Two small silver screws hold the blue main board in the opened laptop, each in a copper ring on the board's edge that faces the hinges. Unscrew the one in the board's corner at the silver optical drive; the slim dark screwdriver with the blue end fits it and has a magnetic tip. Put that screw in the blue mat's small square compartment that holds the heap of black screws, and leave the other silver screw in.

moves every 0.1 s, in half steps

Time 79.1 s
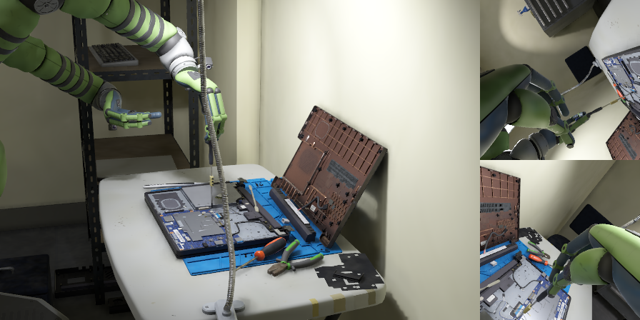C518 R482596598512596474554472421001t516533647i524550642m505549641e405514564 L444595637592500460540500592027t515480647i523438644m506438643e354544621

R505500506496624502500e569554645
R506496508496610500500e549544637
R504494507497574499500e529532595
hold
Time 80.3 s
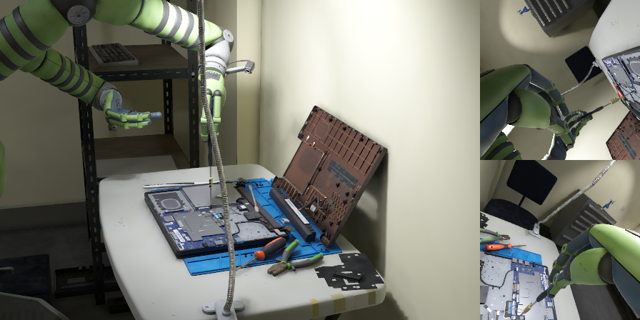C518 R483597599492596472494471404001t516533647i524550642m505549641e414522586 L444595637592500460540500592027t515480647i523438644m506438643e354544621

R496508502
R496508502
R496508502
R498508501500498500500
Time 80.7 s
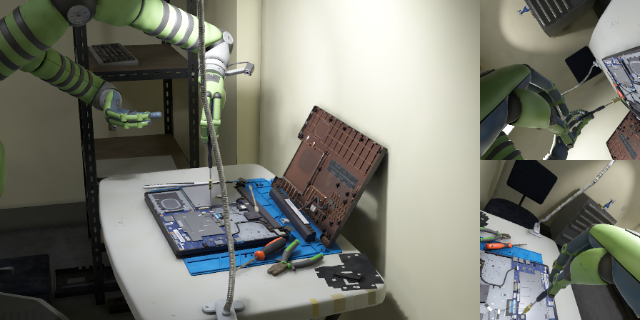C518 R482598599492596472494472404001t516534647i524550642m505549641e414522586 L444595637592500460540500592027t515480647i523438644m506438643e354544621

R496508502501484502500
R495508503501468502500
R492506502501456502500
R492506502500450500500
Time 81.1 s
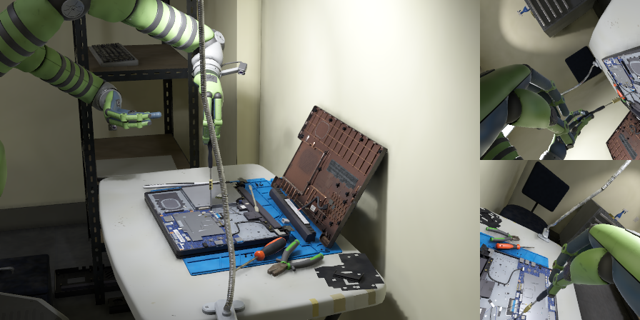C518 R482598599496596471509472405001t516534647i524550642m505548640e412519585 L444595637592500460540500592027t515480647i523438644m506438643e354544621

R491506500500448500500
R491506500500448500500
R491506500500448500500
R491506500500448500500
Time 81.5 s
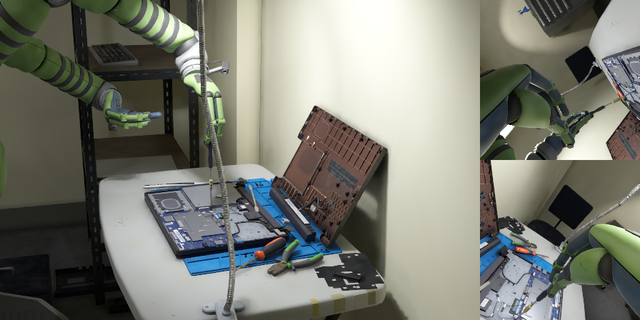C518 R482599599503596471532471410000t516534647i524550642m505548640e406512580 L444595637592500460540500592027t515480647i523438644m506438643e354544621

R493506499501448502500e467470459
R493506499501448502500
R493506499501448502500
R490506498500448500500
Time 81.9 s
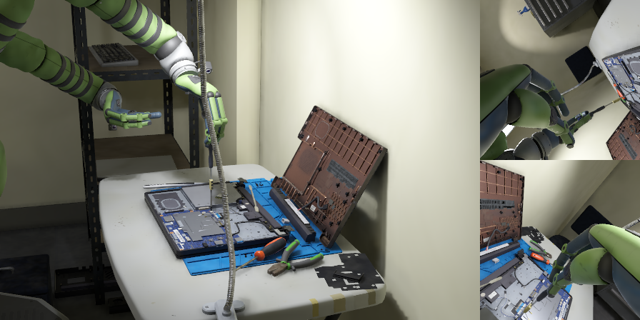C518 R482599598511596473556472422000t516534647i524550642m505548640e401507574 L444595637592500460540500592027t515480647i523438644m506438643e354544621

R490506498500446500500
R490506498500448500500
R492506497501446502500
R492506497501448502500
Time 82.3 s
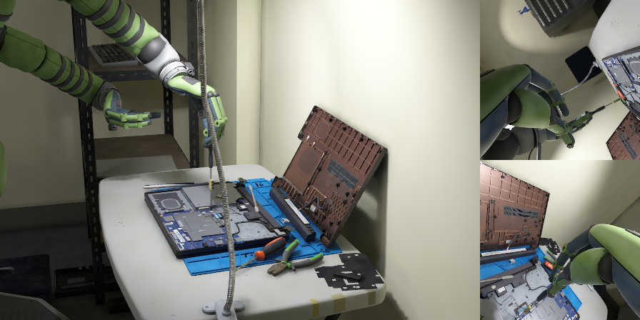C518 R482599598519596478578471444000t516534647i524550642m505548640e393502568 L444595637592500460540500592027t515480647i523438644m506438643e354544621

R494506497501448502500
R494506497500448500500
R494506497500448500500
R493506495500448500500
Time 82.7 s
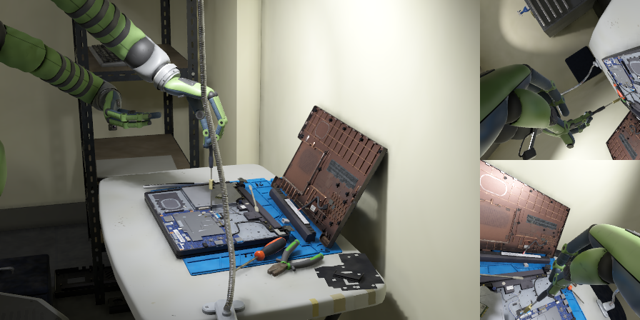C518 R481599598525595483590471468000t517534647i524550642m505547640e386498562 L444595637592500460540500592027t515480647i523438644m506438643e354544621

R491506496501448502500
R493506495501446502500
R493506495501446502500
R495506496501446502500
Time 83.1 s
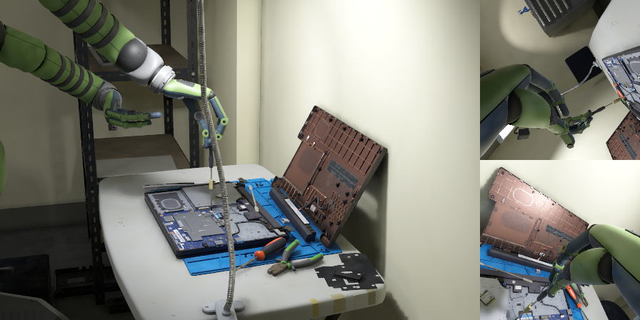C518 R481599598528596491596471495000t517534647i524550642m505547640e380496557 L444595637592500460540500592027t515480647i523438644m506438643e354544621

R495506496501448502500
R495506496501448502500
R495506496500448500500
R495506496500448500500
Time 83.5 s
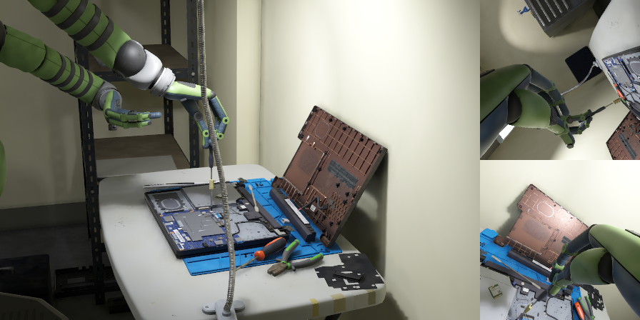C518 R481599598530596499593471522000t517534647i524551642m505547640e376495553 L444595637592500460540500592027t515480647i523438644m506438643e354544621

R497506495501448502500
R496506493501448502500
R496506493501448502500
R496506493501448502500
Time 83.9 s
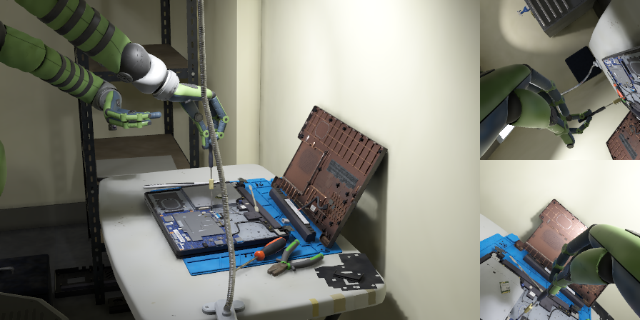C518 R481599598529596506585472544000t517534647i524551642m505547640e375498545 L444595637592500460540500592027t515480647i523438644m506438643e354544621

R498506492501448502500
R498506492501448502500e518556427
R501506493500448500500e522548448
R500506496500448500500e526538468
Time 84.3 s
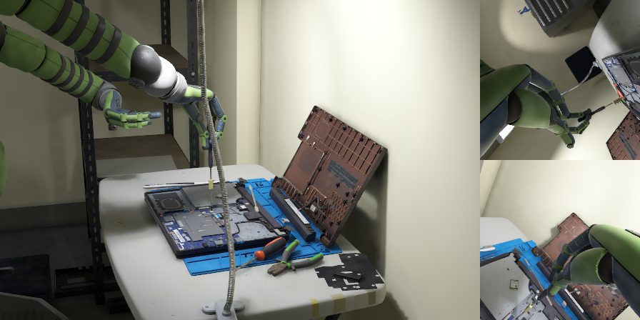C518 R481599597525596514570472566000t517534647i524551642m505546639e377506534 L444595637592500460540500592027t515480647i523438644m506438643e354544621

R503506496500446500500e531530486
R501506497501450502500e535524498
R501506497501462502500
hold
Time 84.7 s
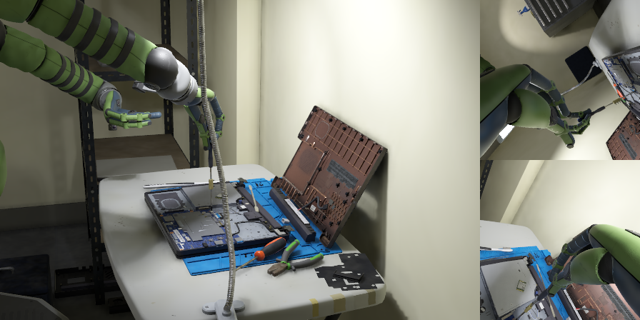C518 R481599597520596521549472583000t517534647i524551642m505546639e381509532 L444595637592500460540500592027t515480647i523438644m506438643e354544621

R497506499
hold
hold
R498506501500500500500
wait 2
R496500500
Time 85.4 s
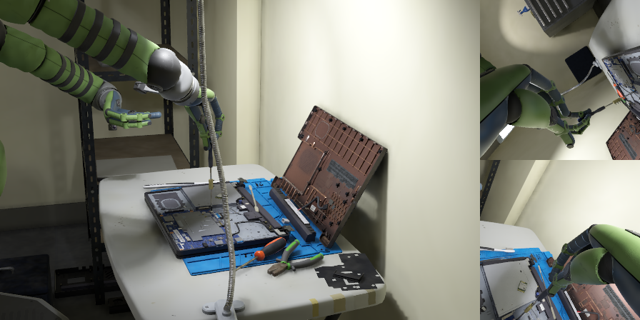C518 R481599597520596521547472584000t517534647i524551642m505546639e382510532 L444595637592500460540500592027t515480647i523438644m506438643e354544621

R496496500e499492512
R498490501e498488517
R497486504500506500500e493480522
R497482506500536500500e473460534
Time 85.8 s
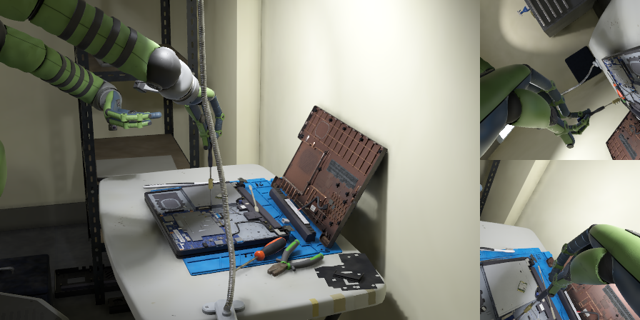C518 R481598597520596521547472584000t517534647i524551642m505546640e381509534 L444595637592500460540500592027t515480647i523438644m506438643e354544621

R493486508500572500500e454446537
R492490511500600500500
R491494509500610500500e465458541
R493498508498614501500e489470544
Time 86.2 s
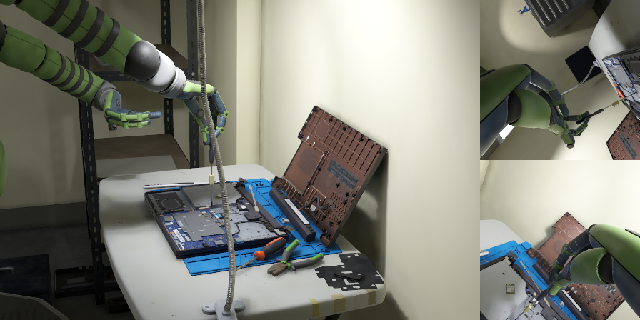C518 R482596598526596514574471561000t517534647i524551642m505546640e375501540 L444595637592500460540500592027t515480647i523438644m506438643e354544621

R496496509497616499500
R496496509497616499500
R496498509497618499500
R497498511498618501500
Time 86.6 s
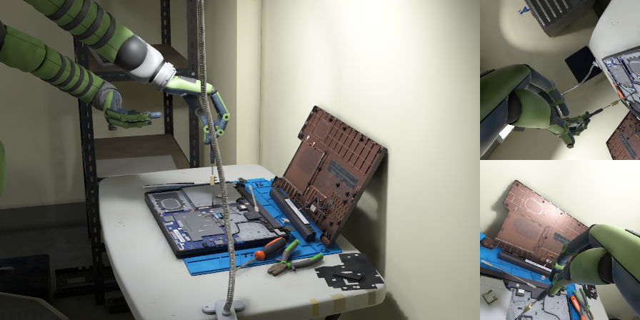C518 R482596598528596496596472505000t517534647i524551642m505546640e379500547 L444595637592500460540500592027t515480647i523438644m506438643e354544621

R499498512498620501500
R499498512496622502500
R501498511496624502500
R502498512496624502500e619580598
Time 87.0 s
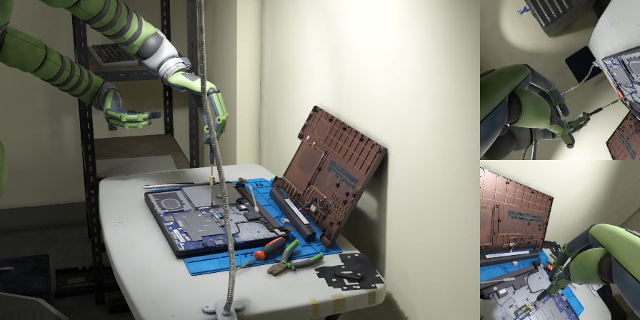C518 R482596598517596479574473439000t517534647i524551642m505547640e397507558 L444595637592500460540500592027t515480647i523438644m506438643e354544621

R506498511496624502500e606578607
R506500508496622502500e585568625
R507498505496622502500e566558639
R505496506496598500500e544544619
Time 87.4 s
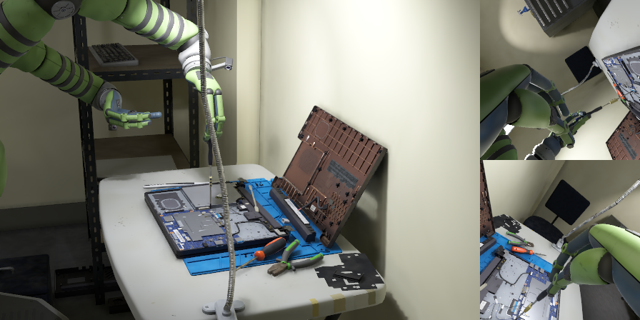C518 R482597598499596472520473406000t517534647i524551642m505547640e411518576 L444595637592500460540500592027t515480647i523438644m506438643e354544621

R503492505497562499500e527530578
R500494504497528499500
hold
hold
